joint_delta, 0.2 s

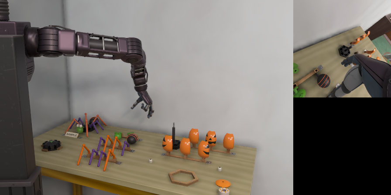R joints 75 72 -106 72 82 -63 107, 424 -494 179, 8 42 -90, -17 -89 -43, 81, tips 13 -8 104, 20 84 105, 5 87 105, -8 34 55, -18 33 50. Torso joints 839. Base. Camera -1007 -462 611, 97 -4 -24, -4 -100 0

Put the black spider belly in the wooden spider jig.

R443460497455509555507493t500505500i500495500m500495500r500500500l500500500
